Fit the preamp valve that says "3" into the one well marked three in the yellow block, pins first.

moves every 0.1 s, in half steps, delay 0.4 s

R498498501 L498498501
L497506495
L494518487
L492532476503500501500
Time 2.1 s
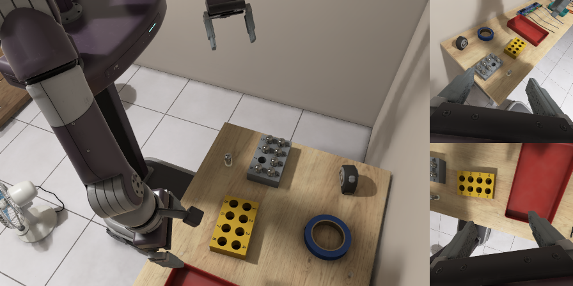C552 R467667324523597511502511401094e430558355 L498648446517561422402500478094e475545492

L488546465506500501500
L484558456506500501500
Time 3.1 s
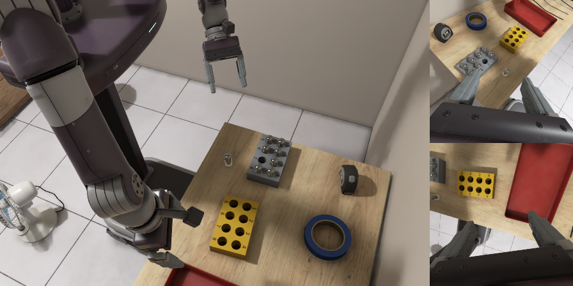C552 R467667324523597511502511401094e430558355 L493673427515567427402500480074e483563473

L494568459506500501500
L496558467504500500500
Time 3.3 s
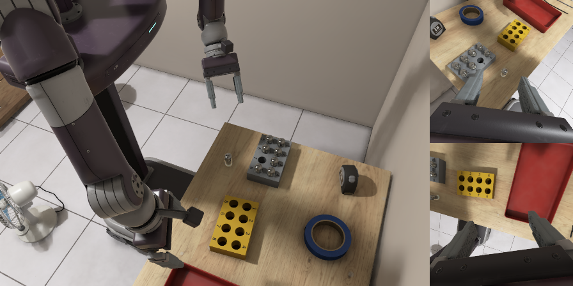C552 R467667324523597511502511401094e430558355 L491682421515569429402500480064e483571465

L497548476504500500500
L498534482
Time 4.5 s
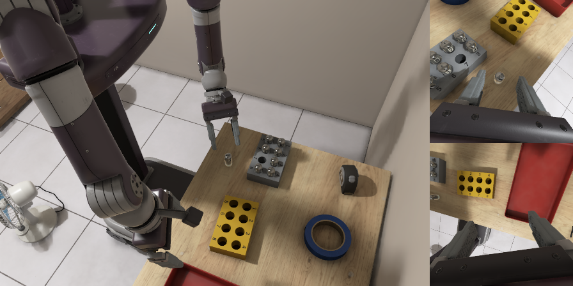C552 R467667324523597511502511401094e430558355 L489705407513574434402500481057e476594452

hold
hold
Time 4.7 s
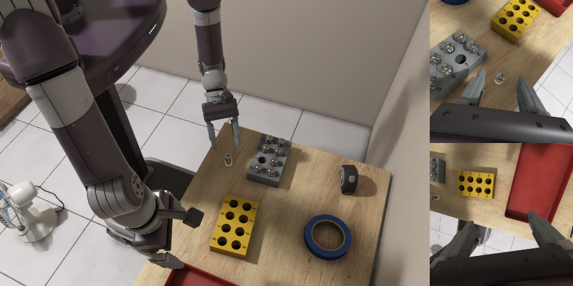C552 R467667324523597511502511401094e430558355 L490705407513574434402500481057e476594452

L500500500
L502508492
L503518486500500500492
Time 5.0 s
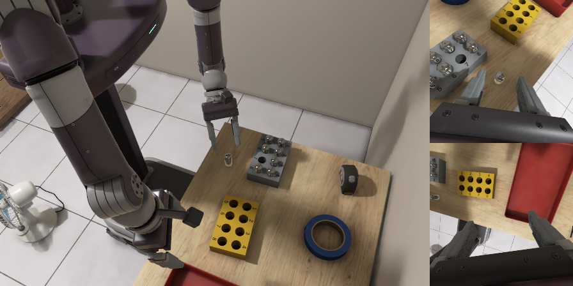C552 R467667324523597511502511401094e430558355 L489705407513574434402500481057e476593452

L505524481
L504524483500500500493
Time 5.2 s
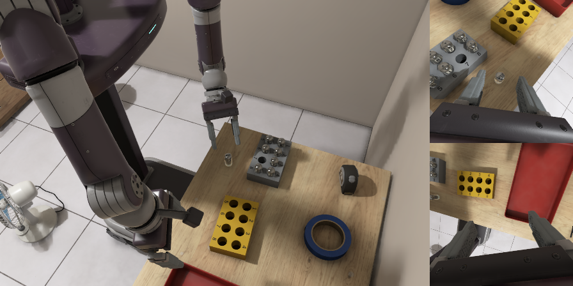C552 R467667324523597511502511401094e430558355 L489705407513574434402500481057e476593452

L503520486
L500516493
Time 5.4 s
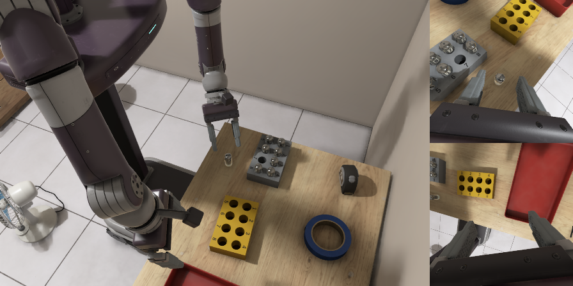C552 R467667324523597511502511401094e430558355 L490706405513574434402500481054e476594452

L501508497
L500502500
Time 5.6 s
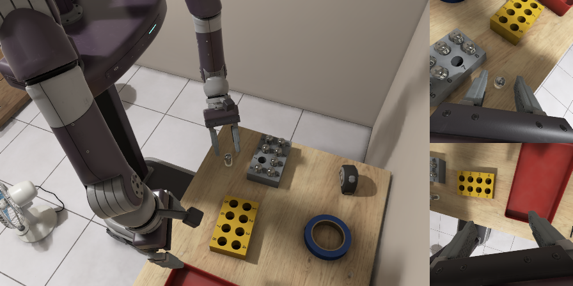C552 R467667324523597511502511401094e430558355 L490710403513574434402500481041e476597450

hold
hold
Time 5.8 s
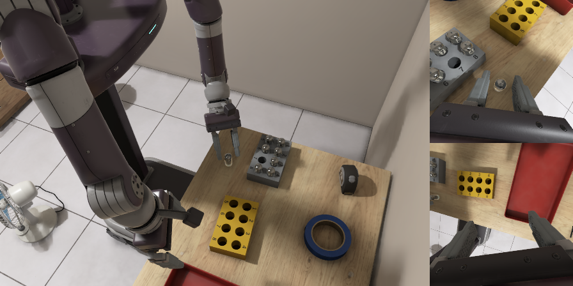C552 R467667324523597511502511401094e430558355 L491712402513574434402500481042e476600449

L499498503500500500471
hold
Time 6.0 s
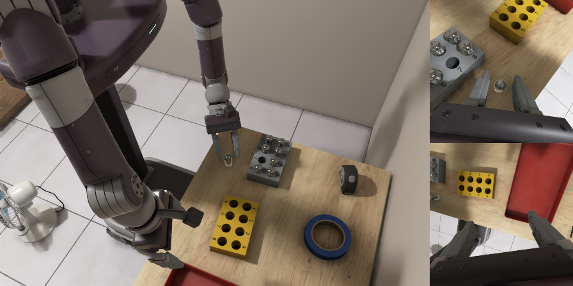C552 R467667324523597511502511401094e430558355 L491713401513574434402500481042e476601449

hold
hold
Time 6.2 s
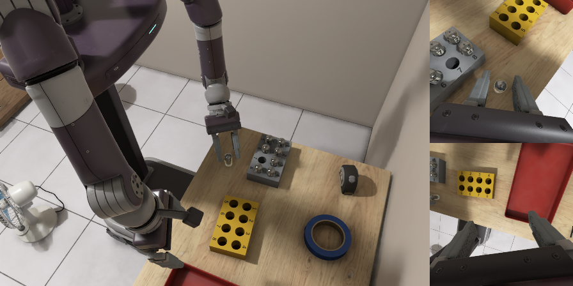C552 R467667324523597511502511401094e430558355 L491713401513574434402500481042e476601449

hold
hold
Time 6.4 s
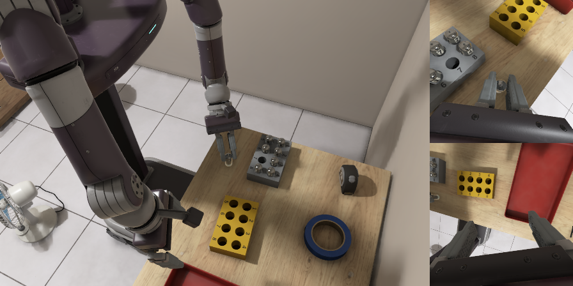C552 R467667324523597511502511401094e430558355 L491713401513574434402500481021e476601449

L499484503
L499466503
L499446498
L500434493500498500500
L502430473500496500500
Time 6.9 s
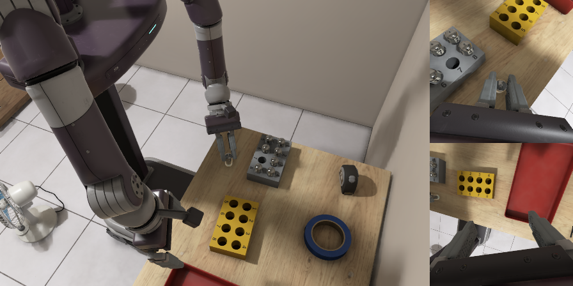C552 R467667324523597511502511401094e430558355 L491713401513574434402500481021e476601449

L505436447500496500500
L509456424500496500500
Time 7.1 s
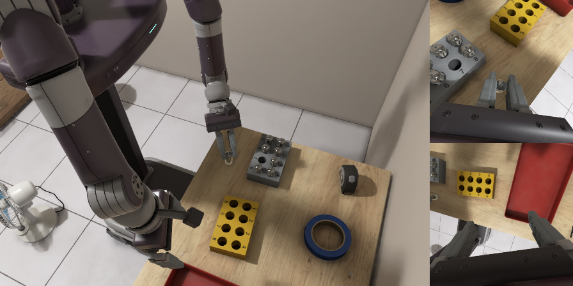C552 R467667324523597511502511401094e430558355 L491708401513574434402500481022e475595449

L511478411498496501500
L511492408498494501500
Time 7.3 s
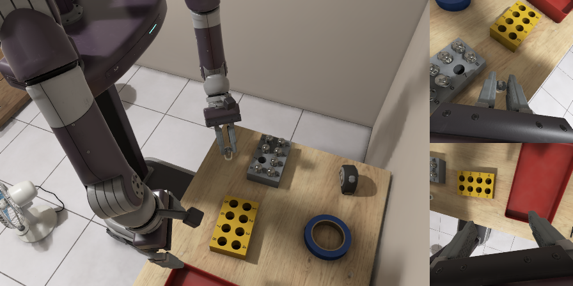C552 R467667324523597511502511401094e430558355 L491702400514574434402500480022e474591450

L511496408499494498500
L511496408499494498500
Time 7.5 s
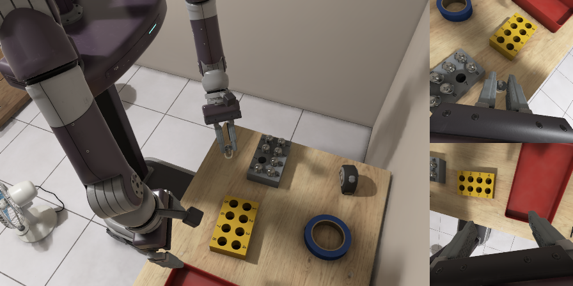C552 R467667324523597511502511401094e430558355 L492696395515574435402500478021e472586448

L511494408
L513494410499496498500
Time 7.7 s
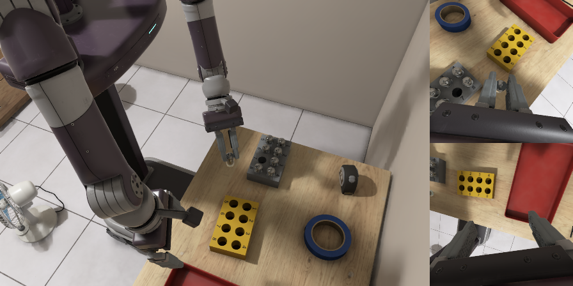C552 R467667324523597511502511401094e430558355 L493693385515574435403500477021e470586444

L511498415499494498500
L510506428498494501500
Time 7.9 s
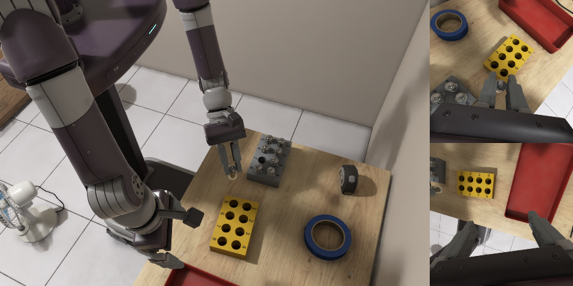C552 R467667324523597511502511401094e430558355 L494693375517574435403500475021e469588439

L506514442
L506524461
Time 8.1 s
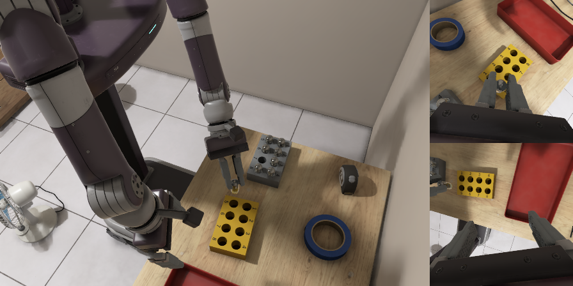C552 R467667324523597511502511401094e430558355 L496693365518574436404500473021e468591435

L503528479
L500524493
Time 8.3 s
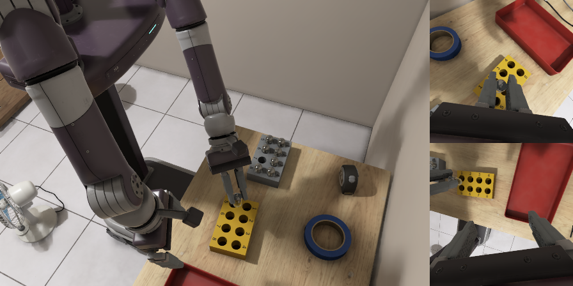C552 R467667324523597511502511401094e430558355 L497693355520574436404500471021e467595430

L500518500
L499508503499500498500
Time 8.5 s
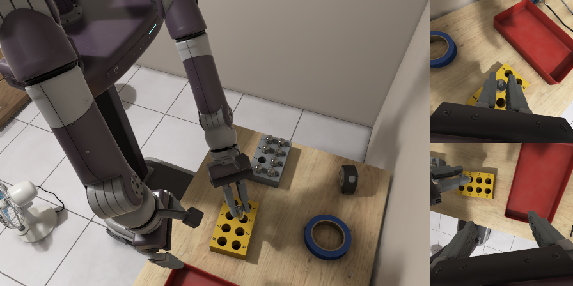C552 R467667324523597511502511401094e430557355 L498696347520575436405500470021e467601425

L499502503
hold
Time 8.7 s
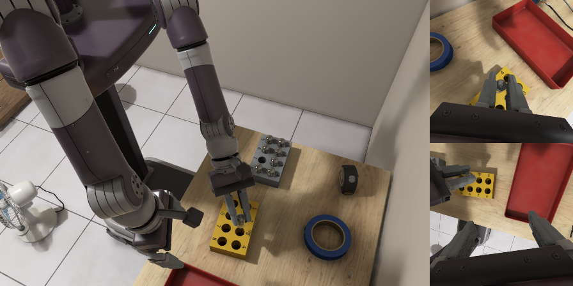C552 R467667324523597511502511401094e430557355 L498698345520575436405500470021e467603425

hold
hold
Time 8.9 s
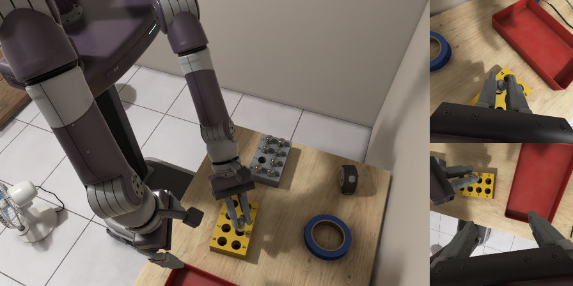C552 R467667324523597511502511401094e430557355 L498701344520574436405500470021e467606425

hold
L498496504
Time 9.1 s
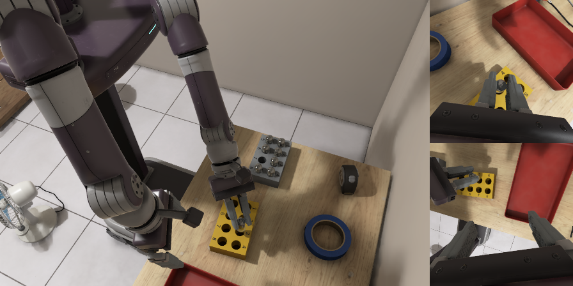C552 R467667324523597511502511401094e430558355 L498701344520574436405500470021e467607425

hold
L498496504
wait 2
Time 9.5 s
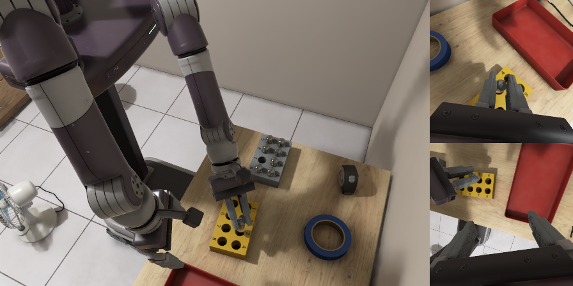C552 R467667324523597511502511401094e430558355 L498701344520574436405500470021e467607425

hold
L498500504
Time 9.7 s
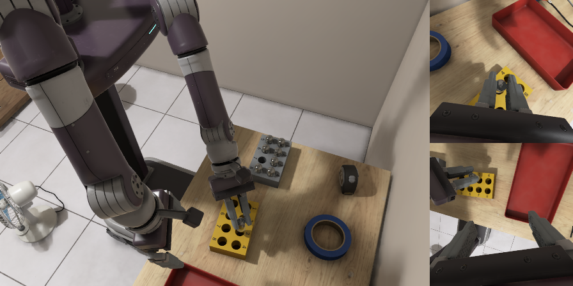C552 R467667324523597511502511401094e430558355 L498701345520574436405500470021e467607425

L497504502
L495508503
L495508503
L498508504
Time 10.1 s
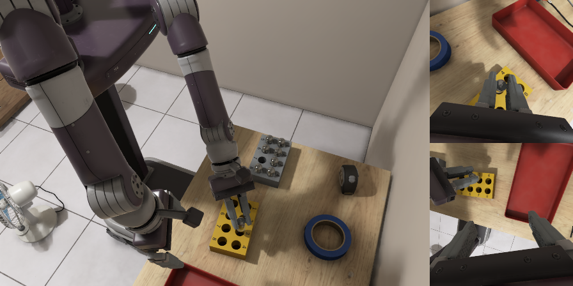C552 R467667324523597511502511401094e430558355 L498701345520574436405500470021e467607425

L499508503
L499510503
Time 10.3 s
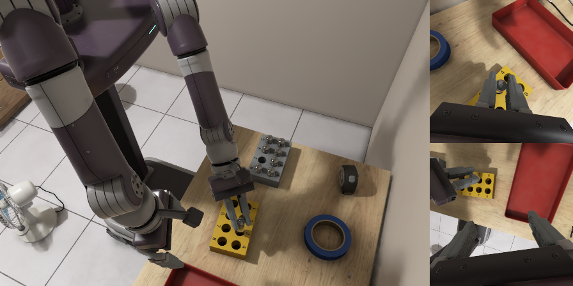C552 R467667324523597511502511401094e430558355 L498702344520574436405500470021e467607425

L498510504
L498508504
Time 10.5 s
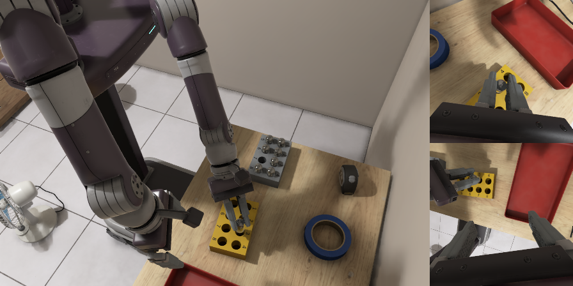C552 R467667324523597511502511401094e430558355 L498703345520574436405500470021e467609425

L499508503
L499508503
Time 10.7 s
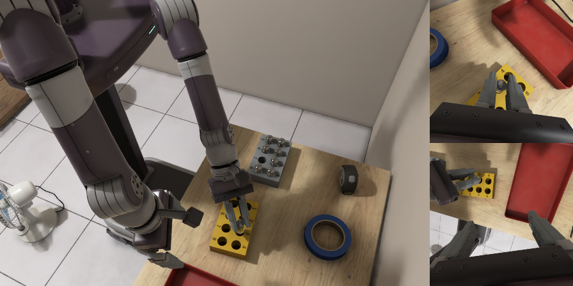C552 R467667324523597511502511401094e430558355 L498704345520574436405500470021e467610425

L499508503
L498508504
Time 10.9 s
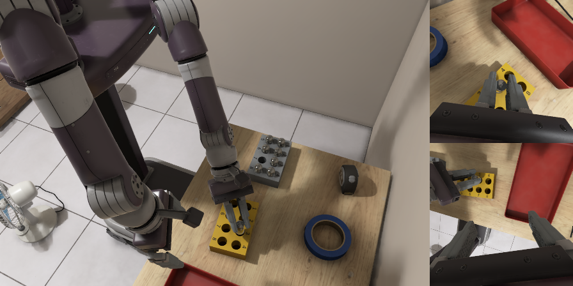C552 R467667324523597511502511401094e430558355 L498706345520574436405500470021e467611425

L498510504
L498510504
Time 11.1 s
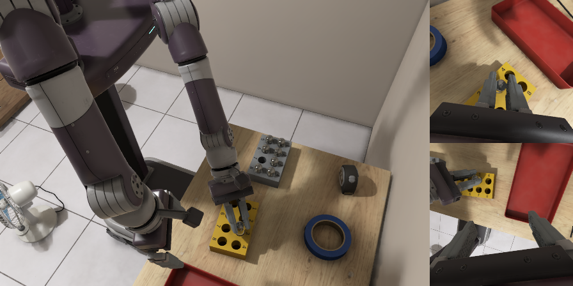C552 R467667324523597511502511401094e430558355 L498707345520574436405500470021e467612425

L499508503
L499508503
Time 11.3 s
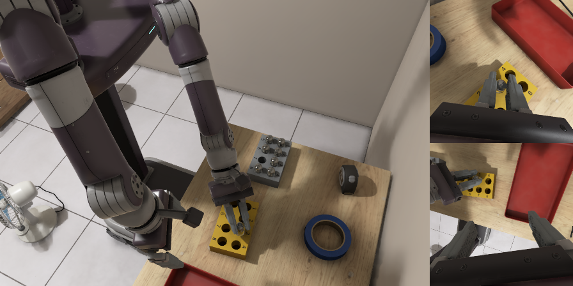C552 R467667324523597511502511401094e430558355 L498708345520574436405500470021e467614425

L499510503
L498508501
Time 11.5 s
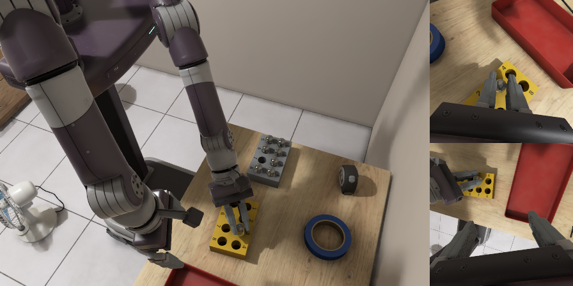C552 R467667324523597511502511401094e430558355 L498709345520574436405500470021e467615425

L498508504
L498498504
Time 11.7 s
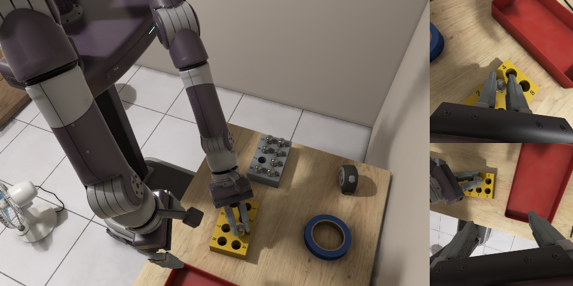C552 R467667324523597511502511401094e430558355 L498710345520574436405500470021e467616425

hold
hold
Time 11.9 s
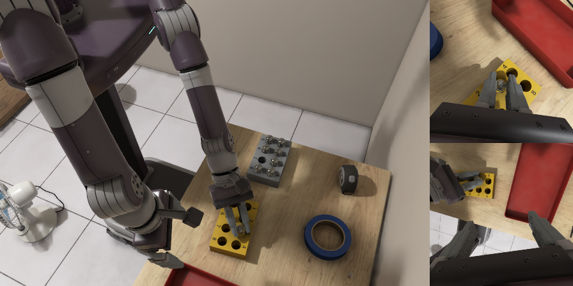C552 R467667324523597511502511401094e430558355 L498712344520574436405500470021e467617425

hold
hold
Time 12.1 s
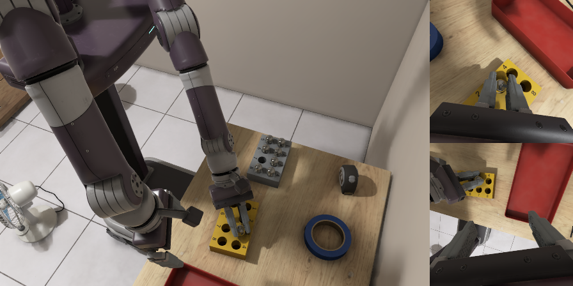C552 R467667324523597511502511401094e430558355 L498711345521574436405500470021e467618425

hold
L498498504500500500521
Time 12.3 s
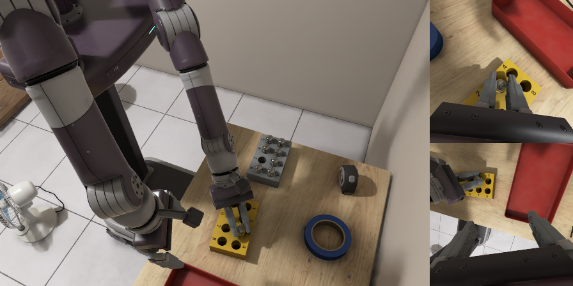C552 R467667324523597511502511401094e430558355 L498711344520574436405500470021e467618425

hold
hold
hold
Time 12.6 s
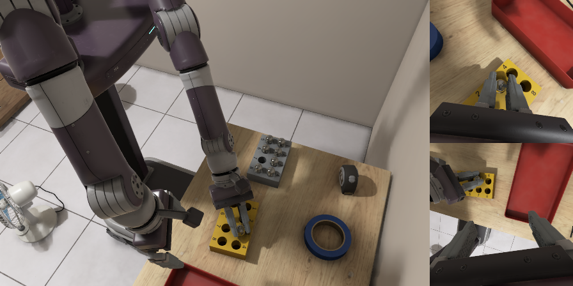C552 R467667324523597511502511401094e430558355 L498711345520574436405500470021e467618425

L498492504500500500510
L497486507
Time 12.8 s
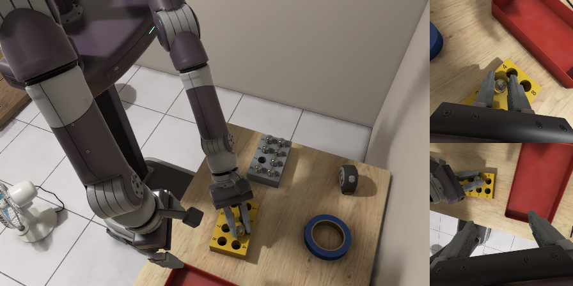C552 R467667324523597511502511401094e430558355 L498712345520574436405500470041e467618425

L496478512
Re499502498 L494468518e493474516
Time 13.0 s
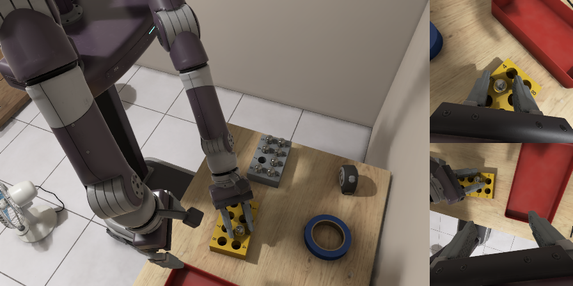C552 R467667324523597511502511401094e430558355 L498712345520574436405500470042e467618425

L491460524500500500507
L488454531
